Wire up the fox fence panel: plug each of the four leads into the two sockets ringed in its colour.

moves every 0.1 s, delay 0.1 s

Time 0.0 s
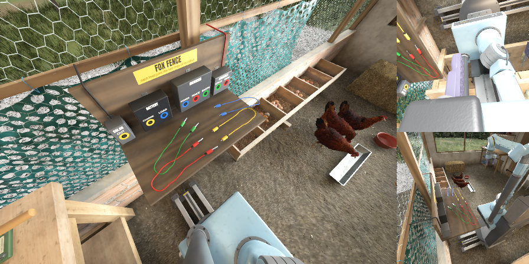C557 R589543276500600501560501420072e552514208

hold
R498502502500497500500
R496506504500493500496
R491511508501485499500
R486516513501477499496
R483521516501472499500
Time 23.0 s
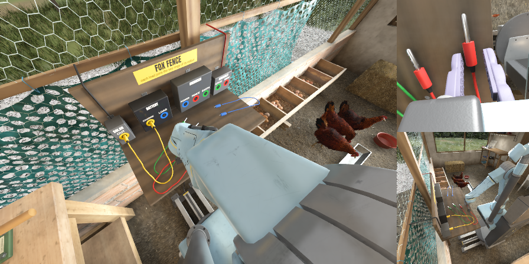C557 R506625307533591527563500422017e516524242

hold
hold
hold
R501492501
R502483504
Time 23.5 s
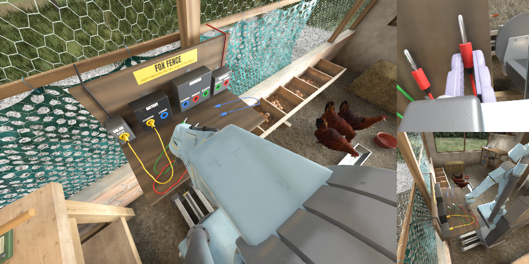C557 R507624307533591527563500422012e518523241

R504470508500498500500
R505459511500495500500
R509453515500489500500
R512455520500482500500
R517459526500477500500
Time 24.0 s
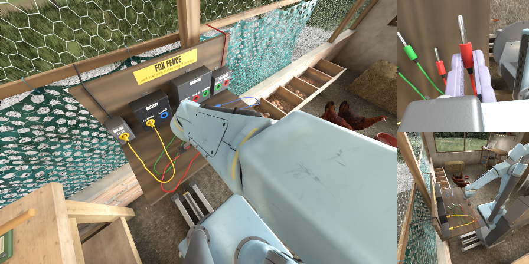C557 R511603314528591531575500434012e529518235

R521464529500476499500
R525471534500476499500
R528477537500476500500
R529484541500477500500
R529490542500478500500
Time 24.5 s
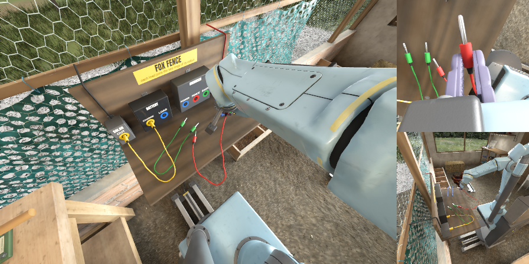C557 R524588333512591540596500472012e537518238

R528496543500478500500e502508528
R528501543500479500500
R525508544500479500500
R523514545500479500500
R519519545500478501500
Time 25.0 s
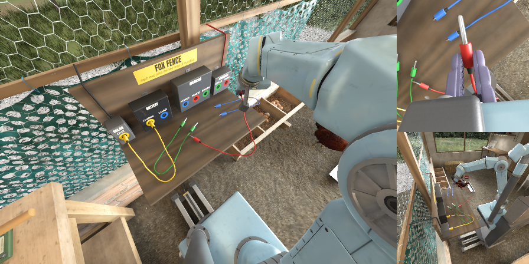C557 R538589357496591542599499512012e541524257

R515523544500478501500
R510528542500478500500
R504531540500478500500
R498534538500479501500
R494533533500482501500
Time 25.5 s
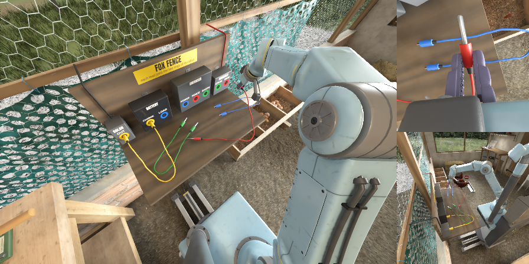C557 R543602377481591537588500547012e550536277

R492526524500488500500
R493518515500493500500
R495508506
hold
hold
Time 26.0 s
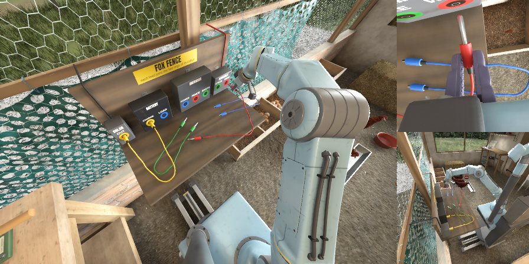C557 R540612387475591533580500560012e553549291

hold
R499499501
R497498502
R496499503
R495500505
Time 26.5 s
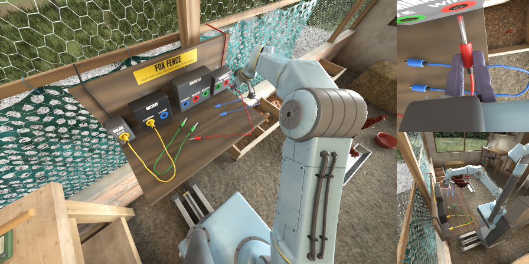C557 R539611388475591533580500560012e553550291

R494501508
R491501511
R489500513
R489500513
R488500514
